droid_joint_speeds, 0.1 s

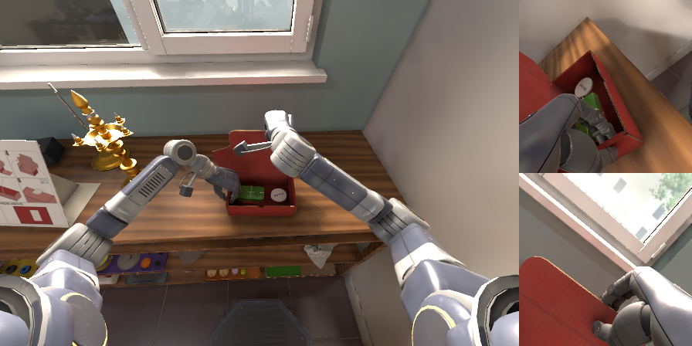R joints 21 56 -67 106 0 -80 54, 581 -32 254, 53 4 -85, 85 7 53, 6, tips 15 33 125, 24 54 126, 6 54 126, -10 40 66, -21 39 59. L joints 43 54 -74 85 80 -79 -55, 470 107 65, 0 4 -100, -3 100 4, 4, tips 15 -35 124, 24 -54 126, 7 -55 125, -10 -40 64, -21 -39 58. Torso joints 595. Base. Head 0 50. Camera 111 1 632, 64 0 -77, 0 -100 0

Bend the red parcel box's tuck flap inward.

[0.06, -0.09, -0.10, 0.07, -0.22, 0.10, 0.06, 1.00, 0.009, 0.147, -0.049, -0.014, -0.061, -0.031, -0.010, -0.066, -0.029, 0.005, 0.008, -0.020, -0.005, 0.000, -0.010, 0.01, 0.00, 0.00, 0.01, 0.00, 0.00, 0.00, 1.00, 0.000, 0.000, 0.000, 0.000, 0.000, 0.000, 0.000, 0.000, 0.000, 0.000, 0.000, -0.018, 0.001, -0.010, -0.018, 0.000, 0.000, 0.000, 0.00, 0.00, 0.00]
